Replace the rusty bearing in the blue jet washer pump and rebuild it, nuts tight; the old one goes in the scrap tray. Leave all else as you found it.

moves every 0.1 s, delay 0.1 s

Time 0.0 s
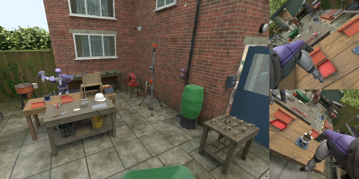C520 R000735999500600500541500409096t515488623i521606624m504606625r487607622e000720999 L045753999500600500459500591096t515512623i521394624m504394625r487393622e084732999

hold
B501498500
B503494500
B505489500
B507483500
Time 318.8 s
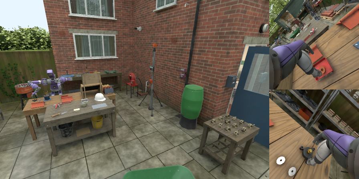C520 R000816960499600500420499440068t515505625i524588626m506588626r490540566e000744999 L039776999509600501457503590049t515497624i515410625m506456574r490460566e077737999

R491519498e494513502
R498510499e498509500
Re499503499
hold
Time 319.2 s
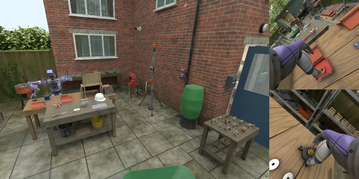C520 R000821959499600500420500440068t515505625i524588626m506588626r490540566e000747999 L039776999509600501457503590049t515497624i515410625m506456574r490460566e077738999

hold
hold
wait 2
R500506500
R499514500
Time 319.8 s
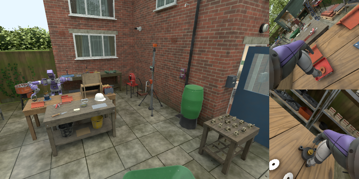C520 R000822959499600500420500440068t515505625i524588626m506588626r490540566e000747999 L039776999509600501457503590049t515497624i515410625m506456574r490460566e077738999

R499519500
R500521500
R500519501
R500514501t500502500i500498500m500497500
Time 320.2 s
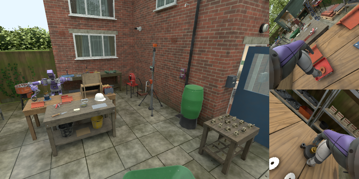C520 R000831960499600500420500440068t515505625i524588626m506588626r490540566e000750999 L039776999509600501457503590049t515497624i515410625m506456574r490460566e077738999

R500508500t500508500i500492500m500491500
Rt500511500i500489500m500488500
Rt500511500i500488500m500488500
Rt500510500i500495500m500500499
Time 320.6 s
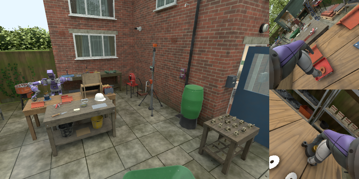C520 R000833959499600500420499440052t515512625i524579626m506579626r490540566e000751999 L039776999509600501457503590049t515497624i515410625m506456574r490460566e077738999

Rt500503500i500499500m500498499
Rt500511498i499496499m500494498r500500498
Rt501518497i499491498m500489497r500500497
Rt501520496i499490498m500489497
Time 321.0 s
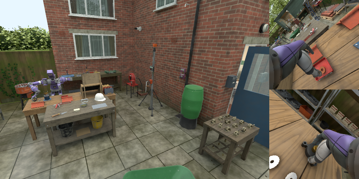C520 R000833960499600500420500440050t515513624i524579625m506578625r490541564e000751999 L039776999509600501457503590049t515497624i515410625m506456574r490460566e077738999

R500498500t502521496i499489498m500488497r500500497
R502489500i499489499r500500497
R505477501
R514466505t501521497r500500497
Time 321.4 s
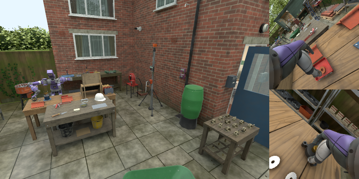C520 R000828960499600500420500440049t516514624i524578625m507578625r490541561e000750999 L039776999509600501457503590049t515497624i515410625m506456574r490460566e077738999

R524459508e508484495
R530456509500501500500e516481492
R531456509r500501498e519480491
R531456510500501500500e519479492
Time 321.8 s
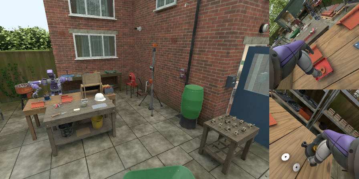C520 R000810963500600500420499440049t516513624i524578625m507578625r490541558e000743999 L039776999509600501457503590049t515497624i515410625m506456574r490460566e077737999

R531455510500501500500
R531455510r500501499
R531456509501501500500
R532455509500502500500e528472496
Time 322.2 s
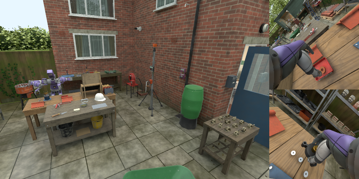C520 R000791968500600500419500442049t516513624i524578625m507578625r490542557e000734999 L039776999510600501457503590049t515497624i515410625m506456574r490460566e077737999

R532457510e531467499
R536463511500501500500e534469500
R540473513e539479498
R546486514500501500500e545479500
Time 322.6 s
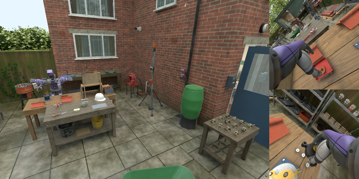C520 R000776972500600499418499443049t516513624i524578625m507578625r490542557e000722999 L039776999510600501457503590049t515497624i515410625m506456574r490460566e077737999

R549496515e550483501
R544501514500501500500e545489502
R536504512e537490505
R521508507e524496503
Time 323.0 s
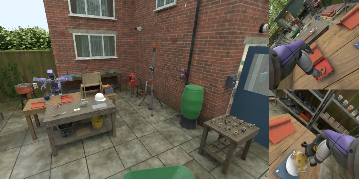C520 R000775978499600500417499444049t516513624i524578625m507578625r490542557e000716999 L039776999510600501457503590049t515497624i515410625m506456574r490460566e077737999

R510510503m500489498r499501499e511500501
R502508500
hold
hold
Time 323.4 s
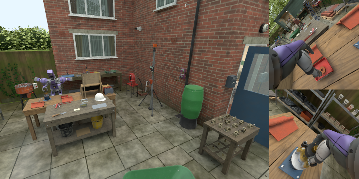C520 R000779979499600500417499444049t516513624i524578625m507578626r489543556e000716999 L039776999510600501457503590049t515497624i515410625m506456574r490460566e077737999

R500499500
R500499500500501500500
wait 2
R500500500
R500501500501499500500
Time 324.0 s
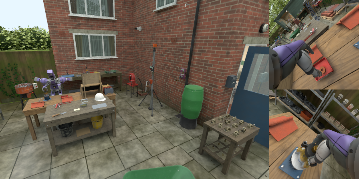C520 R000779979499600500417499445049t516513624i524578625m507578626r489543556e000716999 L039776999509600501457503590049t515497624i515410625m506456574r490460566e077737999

R499505500
R499509500
R500512500
R500511500
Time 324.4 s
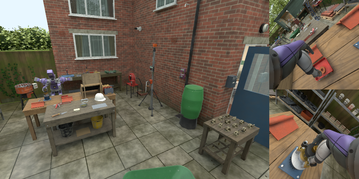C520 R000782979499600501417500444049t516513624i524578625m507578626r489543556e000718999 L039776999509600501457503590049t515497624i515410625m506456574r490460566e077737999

R500507500
hold
hold
hold
R500503500
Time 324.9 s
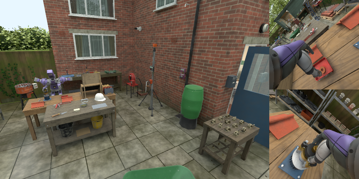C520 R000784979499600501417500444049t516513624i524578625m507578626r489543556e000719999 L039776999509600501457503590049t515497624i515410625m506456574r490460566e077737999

R500508500
R500510500
R500509500
R500505500
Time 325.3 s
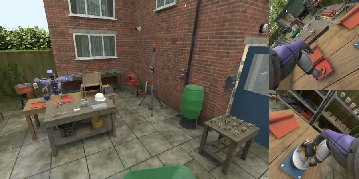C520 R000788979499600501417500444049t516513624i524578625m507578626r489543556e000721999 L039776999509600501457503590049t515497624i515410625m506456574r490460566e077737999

hold
hold
Rt501511499i499495499m500495499 L507498503
Rt500501500i500499500m500499500 L515497507
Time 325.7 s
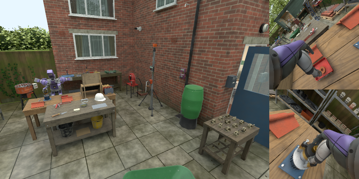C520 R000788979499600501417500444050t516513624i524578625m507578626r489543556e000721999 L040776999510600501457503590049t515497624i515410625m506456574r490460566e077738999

Rt500499500i500501500m500501500 L527498512
R500499500t500499500i500502500m500502500 L534501515
R500489501t500499500i500502500m500502500 L531502514
R499478498500499500500t500505500i499498500m500497499r501497510 L521502510
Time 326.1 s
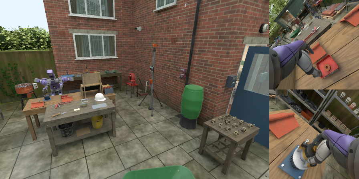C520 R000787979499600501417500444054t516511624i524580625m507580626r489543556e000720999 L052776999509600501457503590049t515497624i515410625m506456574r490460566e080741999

R494474484500496500500t500513499i499493499m499493498r501497509 L510501505
R489478469500493500500t501520498i499490499m499490498r500499504e486492503
R482487458500490500500t499501500i500499500m500499500r500500503e480497501
R476500457499489500500t499495501i500497501m500498502e475504498 L500500500
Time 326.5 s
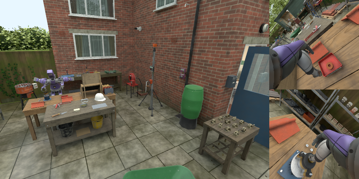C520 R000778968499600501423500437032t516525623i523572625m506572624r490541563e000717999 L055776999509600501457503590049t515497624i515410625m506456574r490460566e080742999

R472519468499488500500t499502499i500498500m500498500r500500502
R470537483499488500500t500501500i500499500m500499500r500500501
R470547492500488500500t500505500i500498500m500498500
R472549494500488500500t501509498i500495499m500495499r500500498e465531495
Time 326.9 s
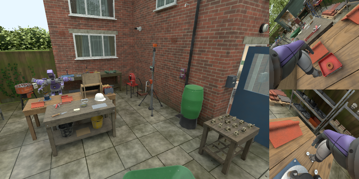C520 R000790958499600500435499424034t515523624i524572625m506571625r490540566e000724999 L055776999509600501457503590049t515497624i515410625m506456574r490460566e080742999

R472550494500488500500t500502500i500499500m500499500r500500501
R472548494499488499500t500497500m500501500r500500501
R474545494499489499500
R476542495500490500500t500497501e474526504
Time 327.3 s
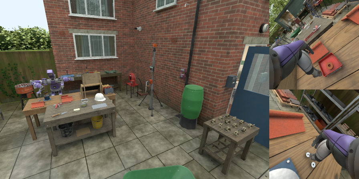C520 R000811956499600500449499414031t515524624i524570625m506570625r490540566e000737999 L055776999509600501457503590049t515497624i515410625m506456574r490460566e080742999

R485532497500494500500e485522502
R492523498500497500500
R498511499
hold
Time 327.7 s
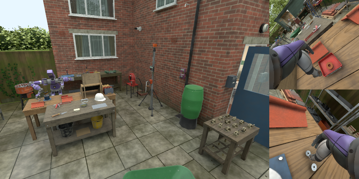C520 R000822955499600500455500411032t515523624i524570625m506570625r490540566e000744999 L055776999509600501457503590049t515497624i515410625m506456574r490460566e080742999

hold
hold
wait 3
R500507500
R500514499
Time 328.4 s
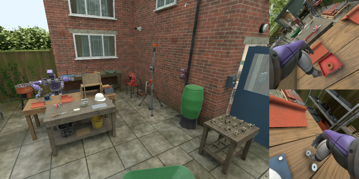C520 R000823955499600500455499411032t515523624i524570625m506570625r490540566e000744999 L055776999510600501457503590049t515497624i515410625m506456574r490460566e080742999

R500519499
R500521500
R500518500
R500514500t500503500i500498500m500498500
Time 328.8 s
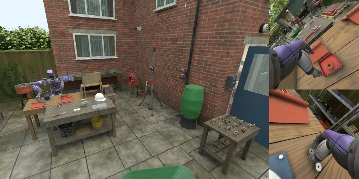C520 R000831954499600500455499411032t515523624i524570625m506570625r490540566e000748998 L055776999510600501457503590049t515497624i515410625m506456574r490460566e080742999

R500508500t500509500i500492500m500493500
Rt500512500i500489500m500489500
Rt500503499i500499500m500499500
Rt500506498i499499499m500499499r500500498
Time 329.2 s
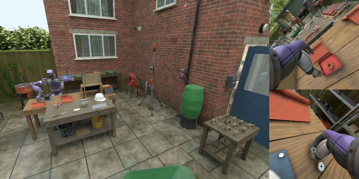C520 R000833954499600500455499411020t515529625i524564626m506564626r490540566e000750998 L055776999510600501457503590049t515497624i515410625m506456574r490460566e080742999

R500500500500499500500t501512496i499497498m500497498r500500497
Rt501513496i499494498m500494497
Rm500493498r500500497
R500498500i499493499r500500497
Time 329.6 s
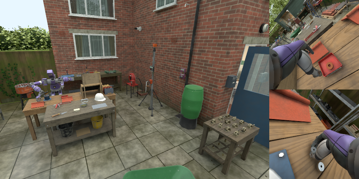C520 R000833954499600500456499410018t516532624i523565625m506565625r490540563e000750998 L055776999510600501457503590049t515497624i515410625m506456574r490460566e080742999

R500489500
R500478500500498500500r500500497
R500464500500492499500
R500454500500486500500 L500500500
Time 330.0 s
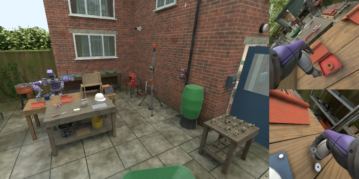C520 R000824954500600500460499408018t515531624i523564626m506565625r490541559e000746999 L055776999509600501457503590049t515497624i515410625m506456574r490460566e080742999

R500449501500483500500r500501497e475481515
R500446500500482500500e477479516
R500446500500481500500
R501448501501481500500r500501499
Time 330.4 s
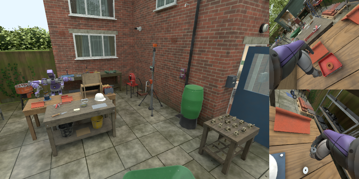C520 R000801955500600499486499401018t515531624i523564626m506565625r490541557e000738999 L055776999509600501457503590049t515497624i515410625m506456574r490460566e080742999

R503447503501480500500e483495513
R507450508500479500500e488497510
R516459518500478500500e492499506
R525468528500476500500
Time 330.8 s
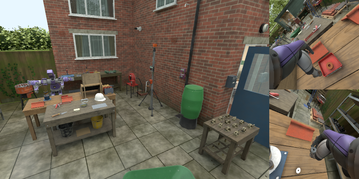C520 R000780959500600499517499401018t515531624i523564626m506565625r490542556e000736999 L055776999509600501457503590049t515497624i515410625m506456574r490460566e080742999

R530483534500478500500
R534493538500480500500
R532499537500482500500
R528502531501485500500
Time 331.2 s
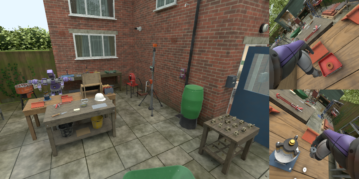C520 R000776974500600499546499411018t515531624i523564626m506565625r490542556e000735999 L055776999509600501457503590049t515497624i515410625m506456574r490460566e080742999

R519506521501491500500
R510510511501495500500e504500497
R503508504e500499500
hold
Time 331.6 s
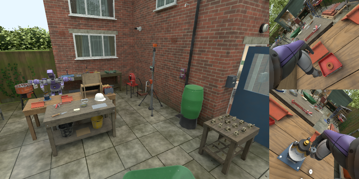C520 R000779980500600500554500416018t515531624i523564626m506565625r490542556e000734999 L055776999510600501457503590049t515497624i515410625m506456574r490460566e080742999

hold
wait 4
R499501499
R499503499
R499506500
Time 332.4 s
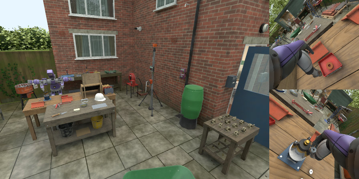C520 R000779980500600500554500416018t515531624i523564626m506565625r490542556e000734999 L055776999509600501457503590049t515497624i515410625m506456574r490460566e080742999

R500508500t500511497i499494498m500493497r500501500
R500505500
R500502500
hold
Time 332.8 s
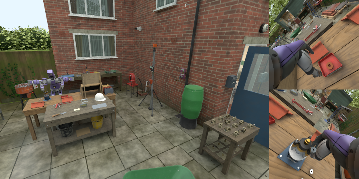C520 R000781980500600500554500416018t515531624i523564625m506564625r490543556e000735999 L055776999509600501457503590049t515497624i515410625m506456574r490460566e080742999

hold
R500502500t500513497
R500504500500503500500t500514496i499493498
R500504500500519500500
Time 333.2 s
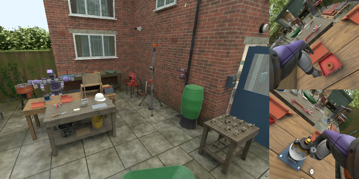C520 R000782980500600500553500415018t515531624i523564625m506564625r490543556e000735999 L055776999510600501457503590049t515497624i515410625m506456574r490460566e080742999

R500502500500537500500
R500500500500546500500e539481485
R500500500500548501500
R500500500500548501500
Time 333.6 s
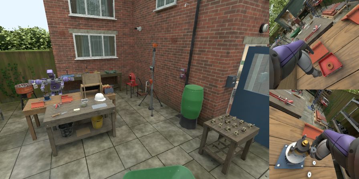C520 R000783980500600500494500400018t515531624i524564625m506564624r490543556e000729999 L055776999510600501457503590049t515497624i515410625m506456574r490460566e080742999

R500500500499546501500e545491489
R500501500499546501500e543484495
R500501500500547501500e542478501
R500500500500548500500e538481503
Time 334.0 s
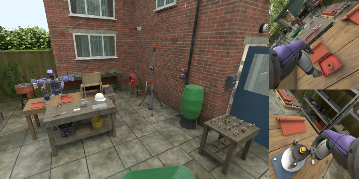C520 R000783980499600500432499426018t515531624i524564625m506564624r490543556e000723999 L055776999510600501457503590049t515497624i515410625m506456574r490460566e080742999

R500500500500547500500t501511497i499495498m499495498e534485504
R500500500500547500500t500504499i500498499m500498499e531484507
R500500500500540500500t500499500i500501500m500501500e523489506
R500500500500504500500t500499500i500502500
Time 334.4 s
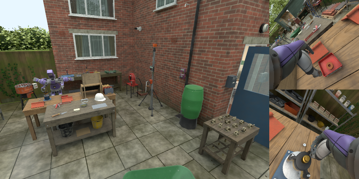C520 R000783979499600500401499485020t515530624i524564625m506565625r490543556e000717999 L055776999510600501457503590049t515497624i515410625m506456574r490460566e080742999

R500500500500465500500t500498500i500502500m500502500
R499500501500447499500t500498500i500502500m500502500
R500499501500443499500t500497500i500502500m500503500
R500500500500443500500t500498500m500501500
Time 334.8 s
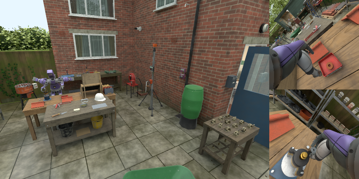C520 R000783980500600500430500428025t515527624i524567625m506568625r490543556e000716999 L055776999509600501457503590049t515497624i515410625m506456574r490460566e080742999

R500500500500444500500t500503500i500498501m500498501r500497510e448521500
R500500500500444499500t500505500i500497501m500496501e442537500
R499500499500444499500t500505500i500496500m500496500
R498500499500445500500t500501500i500498500m500499500
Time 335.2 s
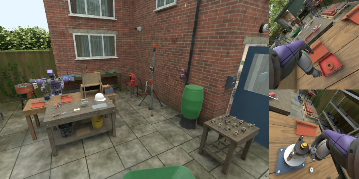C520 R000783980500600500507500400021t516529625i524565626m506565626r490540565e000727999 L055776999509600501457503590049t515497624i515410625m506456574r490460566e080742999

R498499500500452500500t500507498i499497499m500498499r500500499
R499500499500490499500t499514496i499494498m500495498r500500497
R500501499500532499500t500517494i499492497m500492496e525487490
R501500499500553500500t500513496i499493498m500494498r500500497
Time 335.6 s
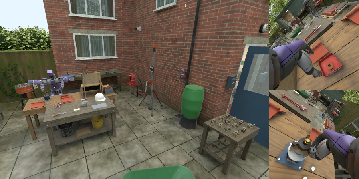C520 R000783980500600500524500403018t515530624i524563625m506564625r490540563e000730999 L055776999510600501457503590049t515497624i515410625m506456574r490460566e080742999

R500500499500557500500t501514496i499493498m500494498r500500497e554479485
R500500499500556500500t502516495e555482489
R500500499500557501500r500500497e553486492
R500500499500557501500e548489496
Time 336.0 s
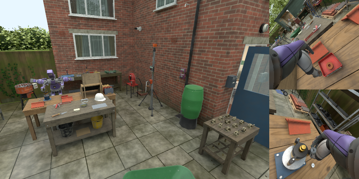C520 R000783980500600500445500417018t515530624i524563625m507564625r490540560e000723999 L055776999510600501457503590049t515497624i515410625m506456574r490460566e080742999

R499500499501557501500t502512496i499495498m499496498e544485502
R499500500501556501500t501504499i500498499m500498499r500500501e538485505
R499500500500550500500t500499500i500501500m500501500e530489505
R500500500500511500500t500499500i500502500m500502500
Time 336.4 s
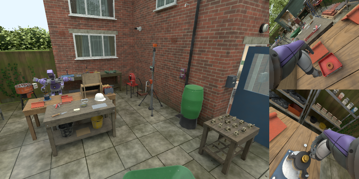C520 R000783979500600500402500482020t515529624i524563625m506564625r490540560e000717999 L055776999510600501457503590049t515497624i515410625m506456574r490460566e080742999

R500499500500468500500t500499500i500502500m500502500
R499499501500448500500t500498500i500503500m500503500
R499500500500444500500t500498500
R500500500500444500500t500498500
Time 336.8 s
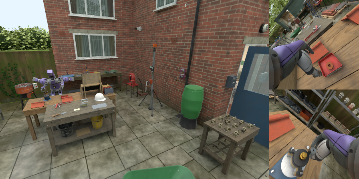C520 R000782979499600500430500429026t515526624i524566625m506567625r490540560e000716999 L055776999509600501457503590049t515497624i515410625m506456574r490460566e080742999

R501501501500443500500i500501500r500500501e448522500
R500500501500445499500i500501500r500500503e444537500
R499500499500444499500t500503500i499499500m500498500r500500506
R499500499500444500500t500505500i499497500m500496500
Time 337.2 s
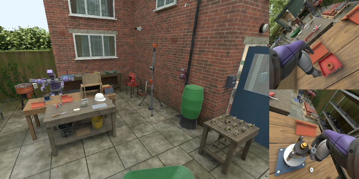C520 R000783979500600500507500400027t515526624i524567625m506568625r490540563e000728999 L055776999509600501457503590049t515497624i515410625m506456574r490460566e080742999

R500500500500448500500
R500500500500468499500t500501500i500497500m500496500
R499500499500488499500t500499500i500497500m500501500
R500500499t500503499i500501500m500499500
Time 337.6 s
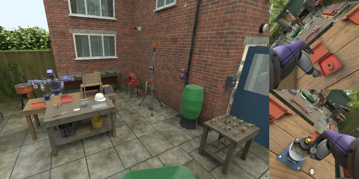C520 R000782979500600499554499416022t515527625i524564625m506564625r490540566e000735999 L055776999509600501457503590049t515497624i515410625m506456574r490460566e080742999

Rt500510498i500498500m500497499r500500498
R500501500501504500500t501514497i499496499m500495498r500500497
R500501500501523500500t500510498i500497499m500497499e517488493
R501501500501544500500t500510497i499496498m500496498r500500497
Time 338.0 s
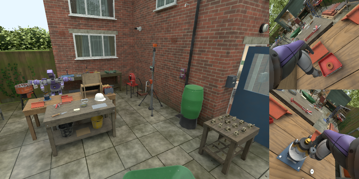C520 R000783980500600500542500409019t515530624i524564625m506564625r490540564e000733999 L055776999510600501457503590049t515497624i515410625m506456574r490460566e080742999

R501500499500554500500t501511497m500494498r500500497
R500500499500556501500t502513496i499495498e554481484
R500500499500558501500t504515496i499495499m499493498r500500497
R500500499500557501500t504516495m499493497e552489491
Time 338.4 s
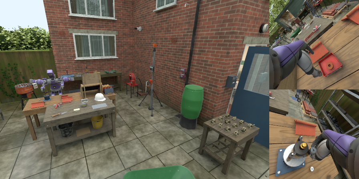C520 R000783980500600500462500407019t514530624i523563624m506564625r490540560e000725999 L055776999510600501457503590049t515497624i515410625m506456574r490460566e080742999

R500500500500556501500r500501497e549484498
R500500500500557501500t502513497m500494498e546479504
R499500499500557501500t500504499i500498499m500498499r500500501e540480507
R499500499500549501500t499499500i500500499m500501500
